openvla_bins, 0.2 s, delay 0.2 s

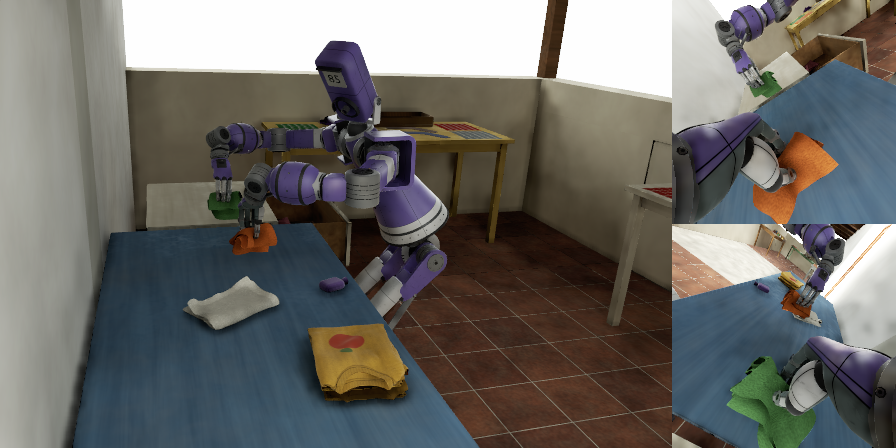R -393 -96 2156, -5 94 33, 27 33 -91, 11, tips 17 36 123, 20 62 126, 4 62 125, -13 59 122. L -248 27 1822, -4 95 32, 40 31 -86, 14, tips 17 -34 124, 22 -63 126, 5 -62 125, -13 -58 122. Base. Camera 1560, 5 -94 -32

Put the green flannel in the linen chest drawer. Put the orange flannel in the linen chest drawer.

140 123 139 128 128 128 0 128 128 128 128 128 128 128 128 128 128 128 128 138 124 131 128 128 128 2 128 128 128 128 128 128 128 128 128 128 128 128 128 128 128
